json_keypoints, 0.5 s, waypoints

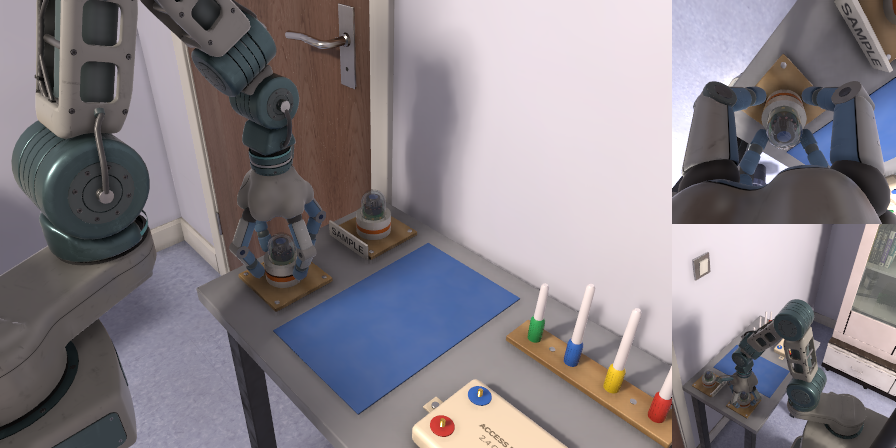R 465 59 45, 0 0 -100, -6 -100 0, 70, tips 0 -45 158, 45 0 157, 0 45 157, -45 0 157. Camera 75 -551 591, 52 64 -56, 75 -66 -4
{"arm": {"points": [465.7, 59.0, 164.9, 467.9, 103.9, 44.8, 462.7, 13.7, 44.9], "thumb": [0.0, -44.5, 157.6], "index": [44.7, 0.0, 157.5], "middle": [0.0, 44.8, 157.4], "ring": [-44.8, 0.0, 157.1]}}

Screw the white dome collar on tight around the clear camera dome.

{"arm": {"points": [465.3, 58.9, 164.8, 426.8, 82.7, 44.8, 503.4, 34.5, 44.8], "thumb": [0.0, -45.2, 157.6], "index": [45.1, 0.0, 157.4], "middle": [0.0, 45.1, 157.4], "ring": [-45.2, 0.0, 157.0]}}
